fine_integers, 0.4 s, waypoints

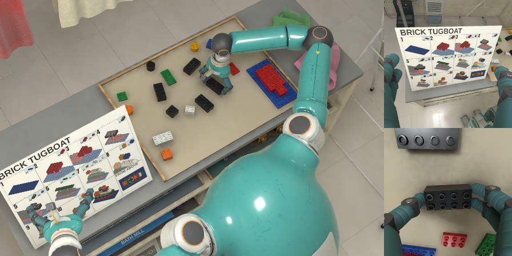R 473 -285 30, 0 0 -100, 100 10 1, 61, tips 0 -39 146, 12 39 147, -12 39 147. L 328 426 380, 73 -37 -58, -38 -92 11, 126, tips 0 75 145, 12 -74 147, -12 -74 147. Base. Camera -225 591 1720, 32 -36 -87, -68 -73 5
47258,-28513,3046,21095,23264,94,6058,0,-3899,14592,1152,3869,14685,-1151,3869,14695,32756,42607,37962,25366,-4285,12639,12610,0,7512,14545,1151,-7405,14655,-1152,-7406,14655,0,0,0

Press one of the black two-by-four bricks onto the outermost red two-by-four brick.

47178,-28578,3982,21101,23268,89,4279,0,-633,13630,1151,1257,14142,-1151,1255,14152,32755,42628,37936,25368,-4286,12636,12610,0,7514,14544,1151,-7409,14653,-1152,-7409,14653,4,-13,-1
